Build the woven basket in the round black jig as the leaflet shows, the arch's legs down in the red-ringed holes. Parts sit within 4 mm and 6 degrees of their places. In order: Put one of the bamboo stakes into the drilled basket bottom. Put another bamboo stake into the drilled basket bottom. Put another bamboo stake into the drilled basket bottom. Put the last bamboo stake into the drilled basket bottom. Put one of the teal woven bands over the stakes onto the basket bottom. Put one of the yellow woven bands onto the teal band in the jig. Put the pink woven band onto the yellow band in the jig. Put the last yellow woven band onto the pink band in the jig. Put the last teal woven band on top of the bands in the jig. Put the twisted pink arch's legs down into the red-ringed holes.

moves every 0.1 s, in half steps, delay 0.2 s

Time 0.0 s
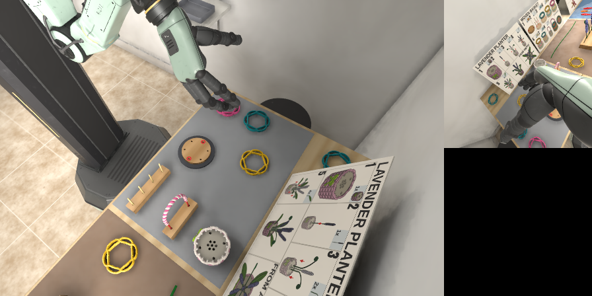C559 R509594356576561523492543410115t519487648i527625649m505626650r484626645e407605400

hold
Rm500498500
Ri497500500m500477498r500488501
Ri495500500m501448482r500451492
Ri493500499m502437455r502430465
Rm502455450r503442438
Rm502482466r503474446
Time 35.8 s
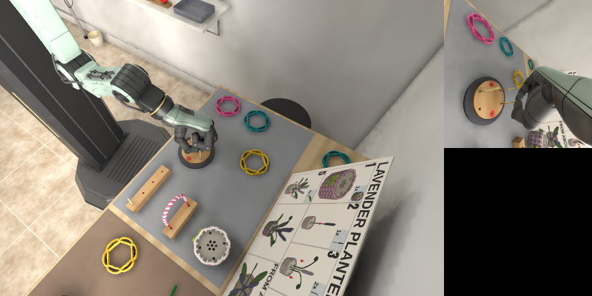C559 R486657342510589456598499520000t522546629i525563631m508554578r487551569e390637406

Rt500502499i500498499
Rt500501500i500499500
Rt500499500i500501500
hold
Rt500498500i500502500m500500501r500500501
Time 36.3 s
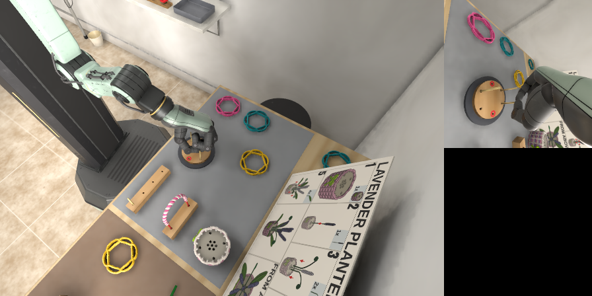C559 R486657342510589456598499520000t522546629i525563631m508554578r487551569e390637406

Rt500495500i499507500m500499506r500499505
Rt500493500i499509500m500500507r500499506
Rt500495500m500500507r500499507
Rt500498500m500499504r500499505
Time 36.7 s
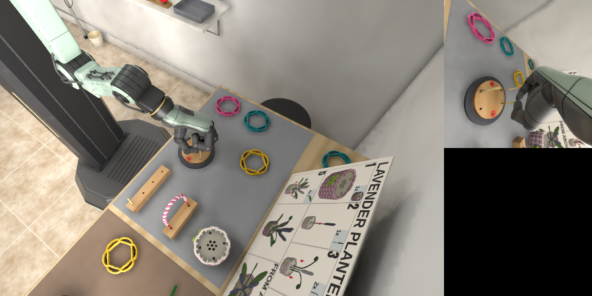C559 R486657342510589456598499520000t522542629i524568631m508553582r487550572e390637406

Ri500501499m499499504r500499504
R500490500
R500470500
R491454491
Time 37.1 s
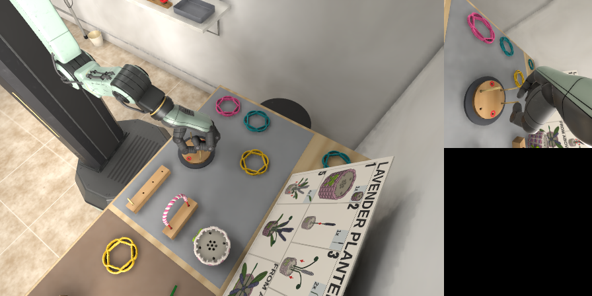C559 R486657342510589456598499520005t522539629i524573631m508552588r487548579e390637406

R473450478
R454458463502502500500
R437472448500504502500
R425486441500506502500
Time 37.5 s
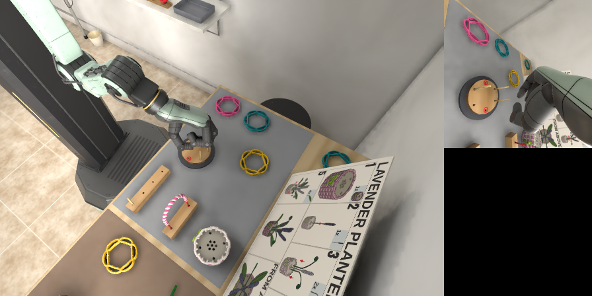C559 R482647339511589456598498520005t522539629i524574630m508552589r487548579e392637403

R424496439
R422500437500504502500
R422500437500506504500
R424502437500506504500
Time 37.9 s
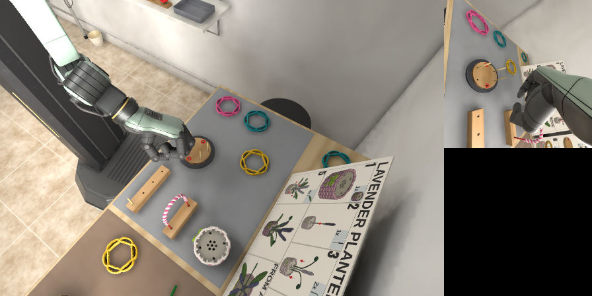C559 R466644326509589456598498518005t522539629i524574630m508552589r487548579e389637401

R424506439500506502500
R429512446
R443516454500504502500
R460524467
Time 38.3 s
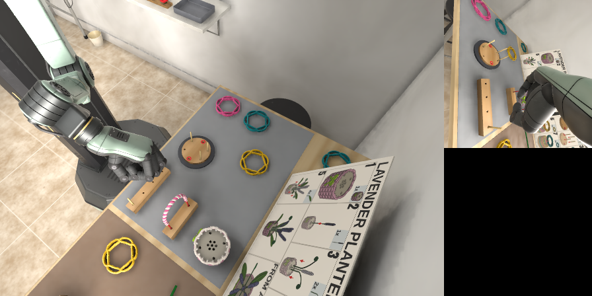C559 R449645313507589456599499514005t522539629i524574630m508552589r487548579e387636397

R479528483
R492522494498502502500
hold
R500502502
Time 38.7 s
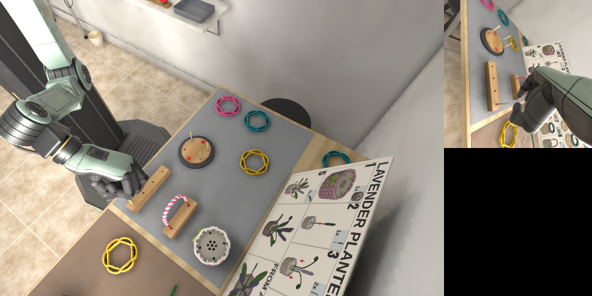C559 R442650307506589456599500512005t522539629i524574630m508552589r487548579e386636397

hold
hold
R500514498
R502526498
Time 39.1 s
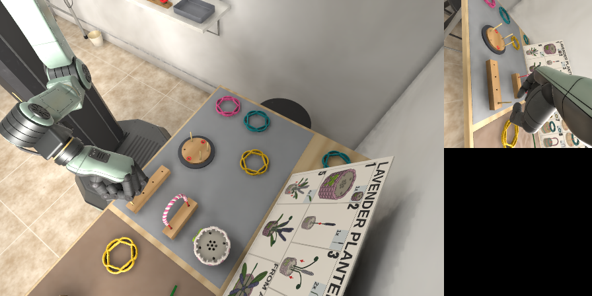C559 R441651307505589455599500512005t522539629i524574630m508552589r487548579e386636397

R500526500
R500522502
R500514500
hold
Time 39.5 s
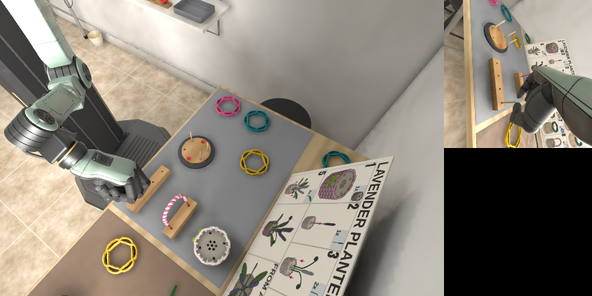C559 R441656306505589455599500512005t522539629i524574630m508552589r487548579e385637399

hold
R500498500
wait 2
Rt500504500i500497500
Rt500505500i500496500
Rt500505500i500495500
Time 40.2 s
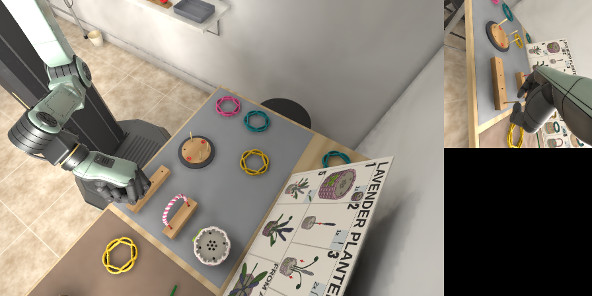C559 R442657306505589455599500512004t522540629i524573630m508552589r487548579e385637400

Rt500503500i501495500
Rt500503500i501495500
Rt500503500i501495500
Rt500504500i500495500
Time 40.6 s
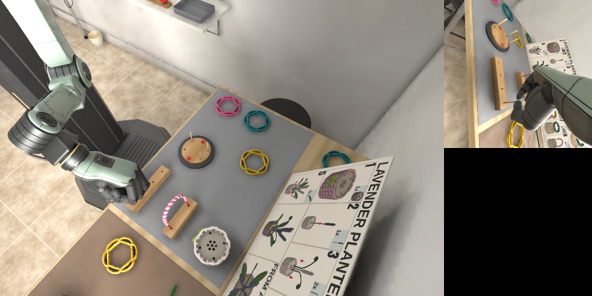C559 R442657306505589455599500512000t522545629i525567631m508552589r487548579e385637400

Rt500504500
Rt500501499i500499499
Rt501503497i501496497m500500497r500500497
Rm501500496r500500496
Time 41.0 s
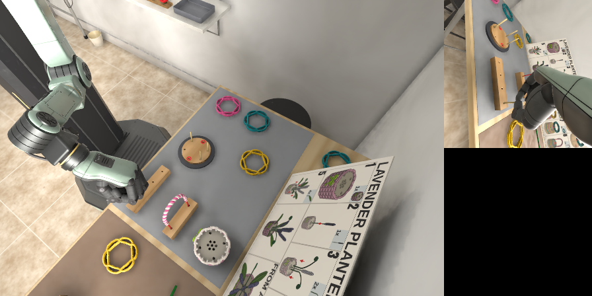C559 R441657307505589455599500512000t522547629i525565632m508552589r487548579e385637400

hold
Rt500504498m500500496r500500497
R500490500m500500496r500500497
R500472500m500500496r500500497
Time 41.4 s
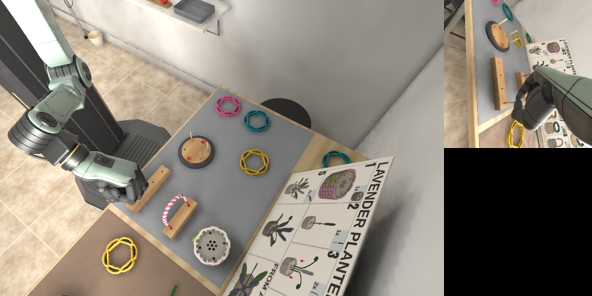C559 R442657306505589455599500512000t522547629i525564631m508552584r487548575e385637400

R504458506m500500496r500501497
R511454515
R524462534502498500500
R542474559502496500500m500501499r500501498
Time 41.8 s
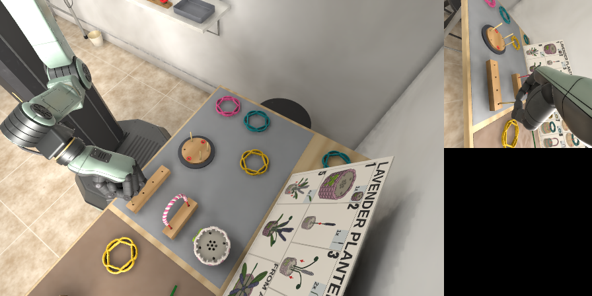C559 R443649308505589455599500512000t522547629i525564631m508552579r487549571e386636397

R553486577500494500500
R557494584t500503499m500501500r500501500
R557498584500496500500i500497499m500500502
R559500584500494498500
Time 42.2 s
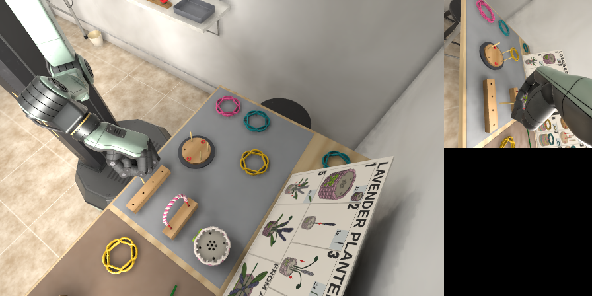C559 R453645323506589455599501515000t522547629i525564631m508553578r487550570e386637404

R557502582502494498500i501496498m500500501
R555506582502494498500t501504498m500500499
R550512573r500500499
R541520557500496498500
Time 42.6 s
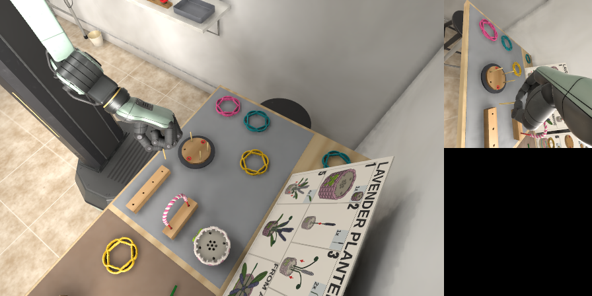C559 R466645342508589456598501518000t522547629i525564631m508553580r487551570e383638410

R528526538m500500499
R513528519
R504524506t500503499
Ri500497498
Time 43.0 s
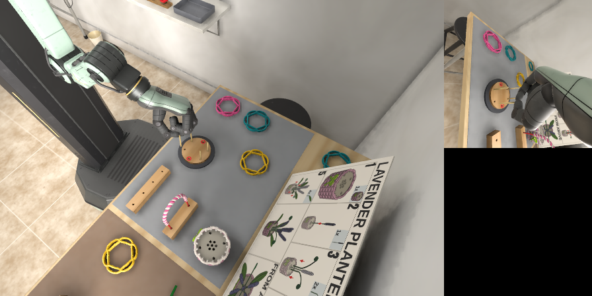C559 R473650351509589455598500520000t522547629i525564631m508553578r487551569e380638414

R500504500500498500500t500502499m500500502r500500502
Rm500500503r500499502
Rr500499502
Rm500500502r500499502
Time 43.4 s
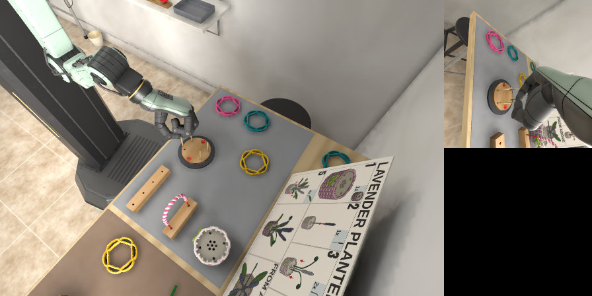C559 R473652351509589456598500521000t522547629i525564631m508553580r487550571e380638414

hold
R502502500
R504504500498500500500
R504504500496500502500
R504504500
R502504500
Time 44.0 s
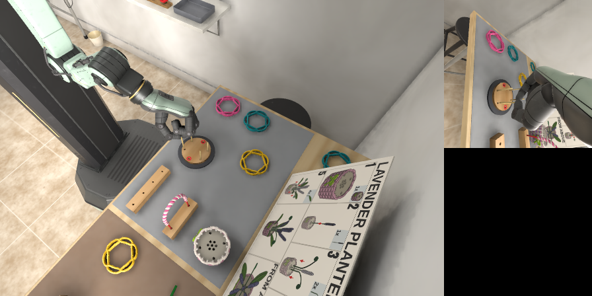C559 R473653351509589455598501521000t522547629i525564631m508553582r487549573e379638414

R500506500
R500508500
R500510500
R500512502
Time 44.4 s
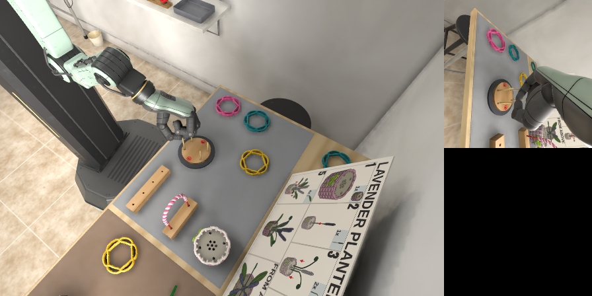C559 R474654351508588454598501521000t522547629i525564631m508553582r487549573e379638415

R498514502
R498512500
hold
R500500500
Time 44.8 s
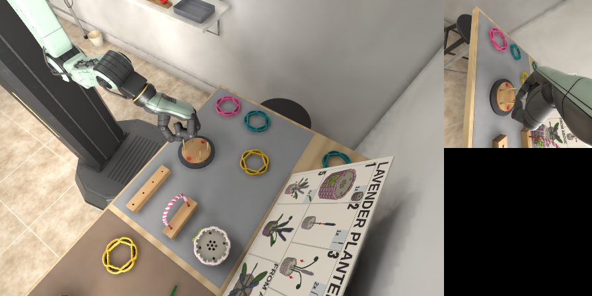C559 R473657351508588454598501521000t522547629i525564631m508553582r487549573e378638416

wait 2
Rt500501499i500499499
Rt499500500i500499500
Rt500499500i500501500
hold
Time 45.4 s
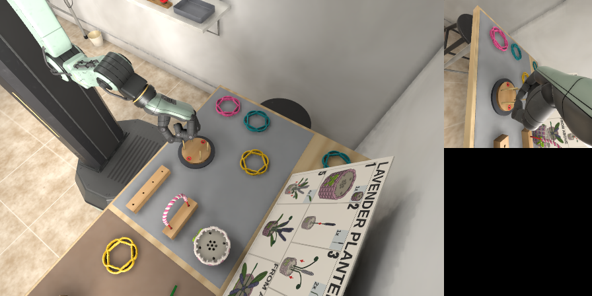C559 R473657351508588454598501521000t522546629i525564631m508553582r487549573e378638416

Rt500497500i499504500m500500502r500500501
Rt500494500i499507500m500500503r500499504
Rt500494500i499507500r500499505
Rm500500503r500499505
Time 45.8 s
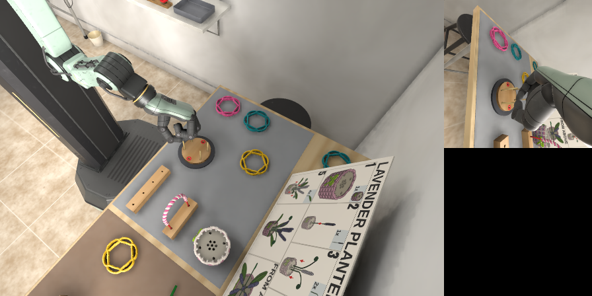C559 R473657351508588454598501521000t522544629i525567631m508553583r487549573e378638416

Ri500502500r500500503
Rm500500503
Rm499500503
hold
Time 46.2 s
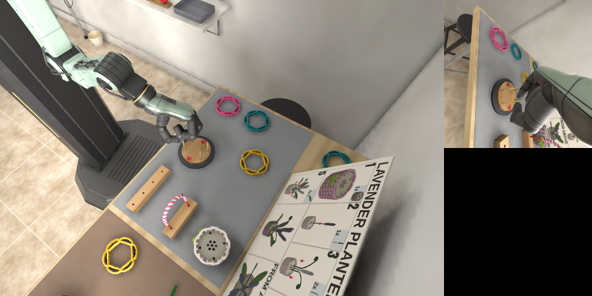C559 R473657351508588454598501521005t522539629i524573631m508553588r487548579e378638416

Rm500500502
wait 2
R500482500t500497500i499503500
R500462500t501494500i499507499
R500448500t501490502i499510500
R500444500t500489502i499510500
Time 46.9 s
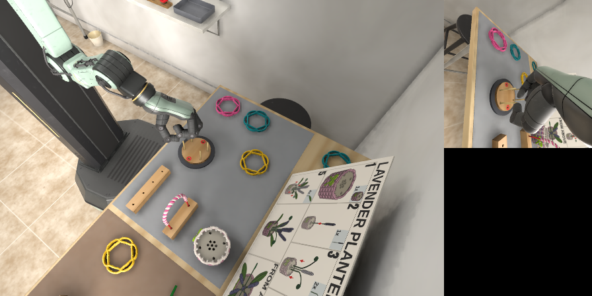C559 R473653351509588454598501521009t522536629i523576631m508553590r487548579e379638414

R500452500t499489501i498510501
R500468500t498490505i498510506
R500484498t497490510i497509510
R500496500t498490514i498510515
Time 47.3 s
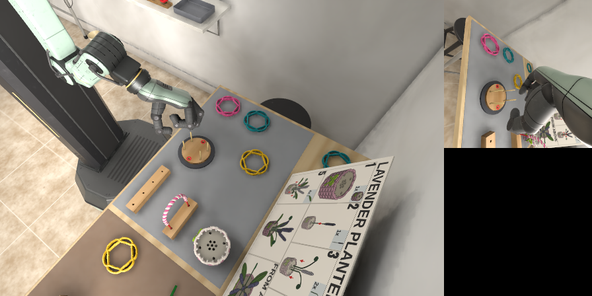C559 R473643351509588454598501521030t521523632i521590633m508553590r487548579e384638411

Rt499492512i499510513
Rt502490508i501507507
Rt501490503i500510502
Rt501488501i500511500
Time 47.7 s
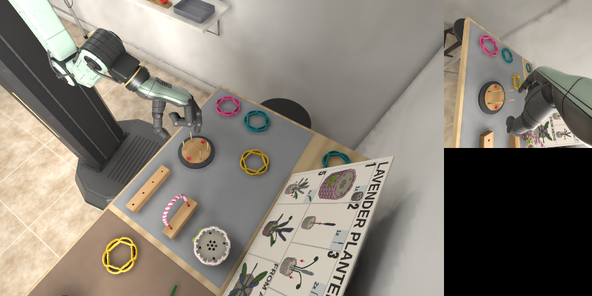C559 R473642351508588454598501521049t520510648i519604650m508553590r487548579e384638411

Rt500491500i500509500
Rt499494500
hold
R500498500e504508496
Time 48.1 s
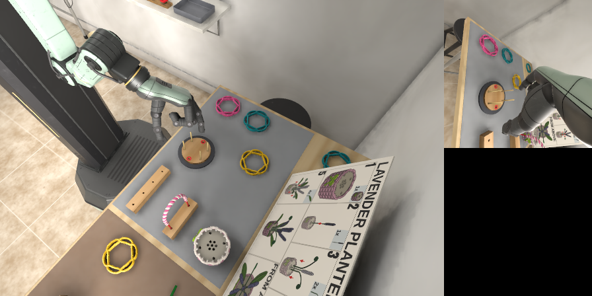C559 R473642351508588454598501521067t520498649i520615650m508553590r487548579e384638411

Re510516493
Re515524489
Re519528485
Re521532483
